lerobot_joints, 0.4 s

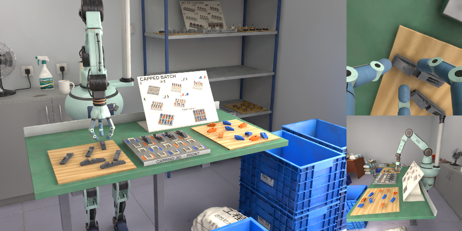R joints 11 39 113 2 23 -3, 436 -84 48, 0 0 -100, 99 -17 0, 41, tips 0 -29 146, 25 14 147, -24 14 147. Torso joints 311. Base. Camera 1956 -429 603, -87 41 -29, 43 90 -1
{"j1.pos": 10.5, "j2.pos": 38.9, "j3.pos": 113.4, "j4.pos": 2.4, "j5.pos": 22.7, "j6.pos": -3.1, "grip.pos": 29, "thumb_x.pos": 0.0, "thumb_y.pos": -28.7, "thumb_z.pos": 146.4, "index_x.pos": 24.9, "index_y.pos": 14.5, "index_z.pos": 146.6, "middle_x.pos": -24.5, "middle_y.pos": 14.0, "middle_z.pos": 146.6, "t1.pos": 311.0, "forward.pos": 0.0, "left.pos": 0.0, "turn_left.pos": 0.0}

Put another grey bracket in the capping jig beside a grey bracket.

{"j1.pos": 10.5, "j2.pos": 41.2, "j3.pos": 112.9, "j4.pos": 2.6, "j5.pos": 20.8, "j6.pos": -3.3, "grip.pos": 29, "thumb_x.pos": 0.0, "thumb_y.pos": -29.1, "thumb_z.pos": 146.8, "index_x.pos": 24.7, "index_y.pos": 14.6, "index_z.pos": 146.4, "middle_x.pos": -24.4, "middle_y.pos": 13.9, "middle_z.pos": 146.6, "t1.pos": 311.0, "forward.pos": 0.0, "left.pos": 0.0, "turn_left.pos": 0.0}
